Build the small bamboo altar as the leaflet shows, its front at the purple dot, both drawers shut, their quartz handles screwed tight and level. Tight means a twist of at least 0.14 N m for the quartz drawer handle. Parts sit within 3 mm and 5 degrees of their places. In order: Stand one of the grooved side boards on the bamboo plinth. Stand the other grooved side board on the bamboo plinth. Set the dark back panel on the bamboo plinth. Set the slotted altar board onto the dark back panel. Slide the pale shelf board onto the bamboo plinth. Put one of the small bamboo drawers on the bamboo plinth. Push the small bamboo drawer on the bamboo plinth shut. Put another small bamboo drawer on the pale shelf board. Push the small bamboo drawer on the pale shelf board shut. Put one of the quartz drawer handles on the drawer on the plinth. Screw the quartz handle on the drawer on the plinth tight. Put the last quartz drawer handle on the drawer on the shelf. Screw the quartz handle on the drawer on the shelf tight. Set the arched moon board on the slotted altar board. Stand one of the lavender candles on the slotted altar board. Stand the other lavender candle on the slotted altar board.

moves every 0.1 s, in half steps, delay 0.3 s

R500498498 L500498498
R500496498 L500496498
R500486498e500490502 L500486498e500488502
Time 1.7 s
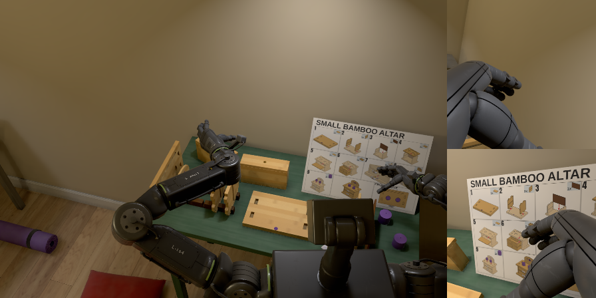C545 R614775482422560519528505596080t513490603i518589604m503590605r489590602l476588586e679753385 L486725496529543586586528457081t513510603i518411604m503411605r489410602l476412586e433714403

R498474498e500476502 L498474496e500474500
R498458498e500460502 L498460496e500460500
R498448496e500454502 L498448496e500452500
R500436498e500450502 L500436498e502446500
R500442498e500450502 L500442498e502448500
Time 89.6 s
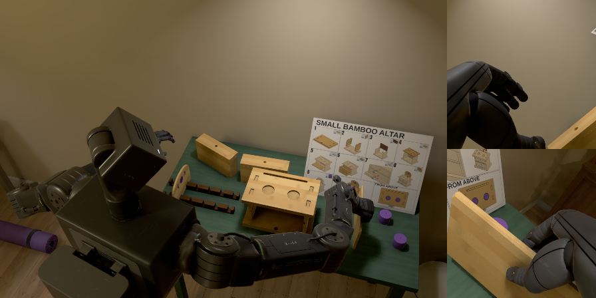C545 R600804473498595531600504495004t513532604i518549605m504547605r489544602l477544592e553735392 L436771527554571545446571454043t512489604i518433605m503433605r490433602l476431592e338751455

R480478464540506562500
R476488453542510560500
R469502444543516559500
R462516435543522554500
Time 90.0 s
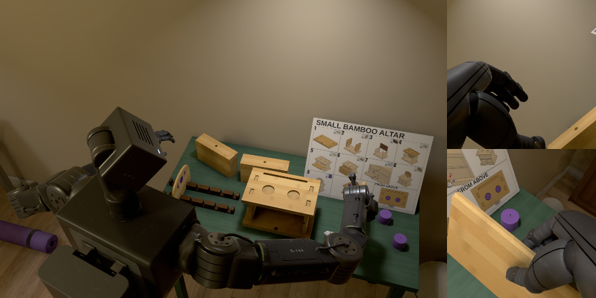C545 R596798470465578552591541499003t513532604i518549605m503547605r489544602l477544592e556733382 L436771527554571545446571454043t512489604i518433605m503433605r490433602l476431592e338751455

R453532425542528550500
R441548418544534546500
R426558416544542540500
R415566418542548534500t499513495i499492497m500497499r501497499
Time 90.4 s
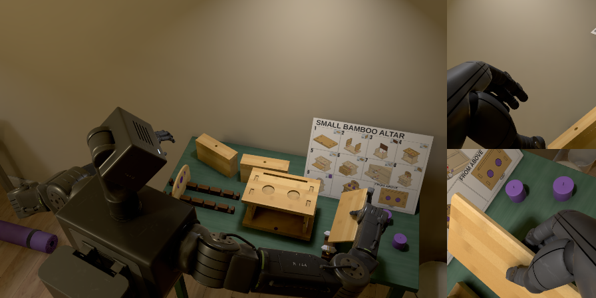C545 R589799460452547574573568504004t513532604i518549605m503547605r489544602l477544592e556736366 L436771527554571545446571454043t512489604i518433605m503433605r490433602l476431592e338751455

R402568428539552531500
R392568437536556528500
R382560450533560526500
R374548464531562525500e378598435
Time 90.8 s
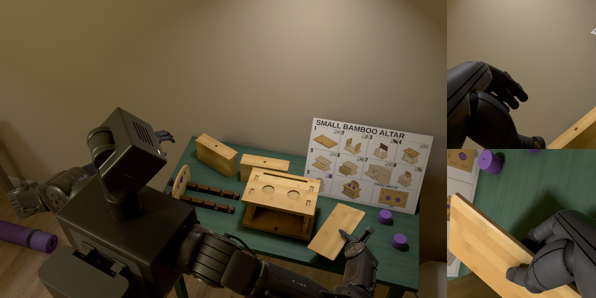C545 R575809447467516593557582506003t512532604i517549605m503547605r490543602l477544592e549742348 L436771527554571545446571454043t512489604i518433605m503433605r490433602l476431592e338751455

R364534483525564528500e373596457
R359522501523564529500e366592478
R357508517520562530500e370586501
R359494533518558531500e368580522
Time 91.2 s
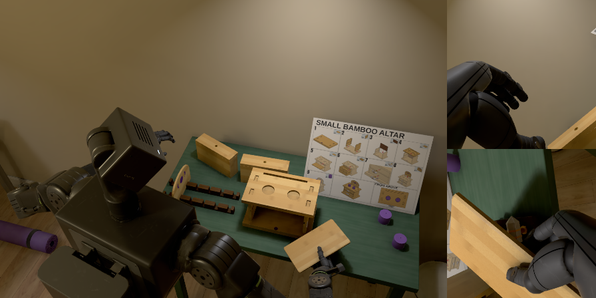C545 R555817441503495600545589503003t512532604i517549605m503547605r490543602l477544592e530758337 L436771527554571545446571454043t512489604i518433605m503433605r490433602l476431592e338751455

R370482542514552529500e375572537
R388480547511544526500
R429488547508530518500
R469502545504516510500
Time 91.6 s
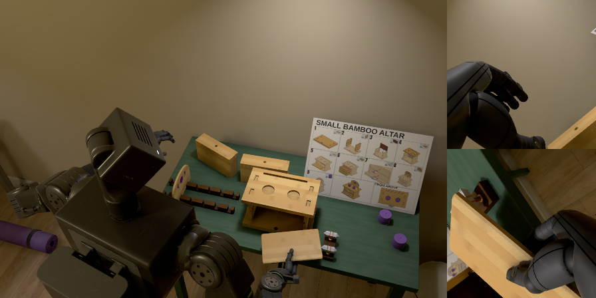C545 R532817445540489591528596499003t512532604i517549605m503547605r490543602l477544592e507772339 L436771527554571545446571454043t512489604i518433605m503433605r490433602l476431592e338751455

R498510538
R506512528
R506506517 L502498496
hold
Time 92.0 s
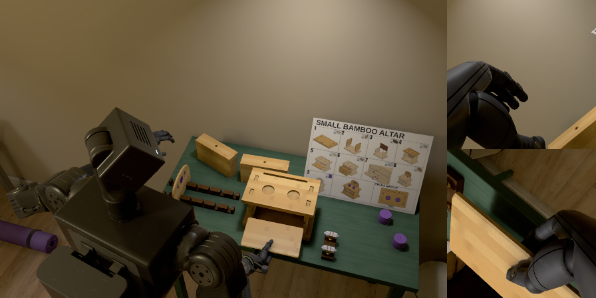C545 R523817453553490584520598499003t512532604i517549605m503547605r490543602l477544592e496779348 L436771527554571545446571454043t512489604i518433605m503433605r490433602l476431592e338751455

hold
hold
hold
hold
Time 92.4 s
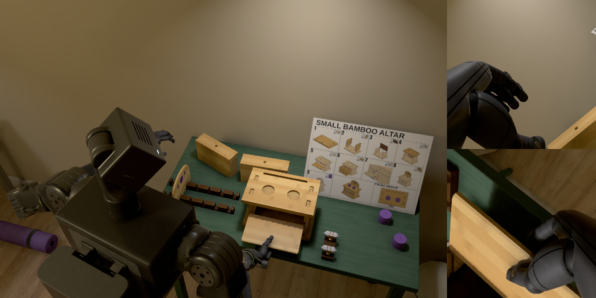C545 R524818456553490584520598499003t512532604i517549605m503547605r490543602l477544592e496780350 L436771527554571545446571454043t512489604i518433605m503433605r490433602l476431592e338751455

hold
R502500496
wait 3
R503498499498498499500
R504496502496496498500
R506496502494496498500
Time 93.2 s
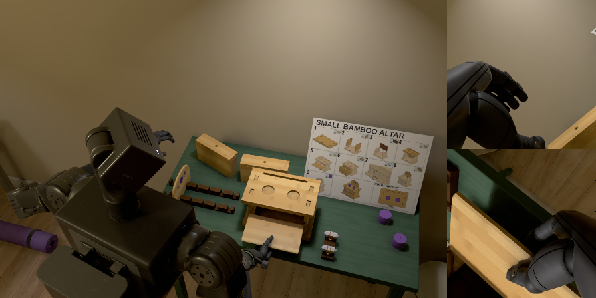C545 R524818456553490584520598499003t512532604i517549605m503547605r490543602l477544592e496780350 L436771527554571545446571454043t512489604i518433605m503433605r490433602l476431592e338751455

R505496504496496500500
R504496506
R504496510
R505498509
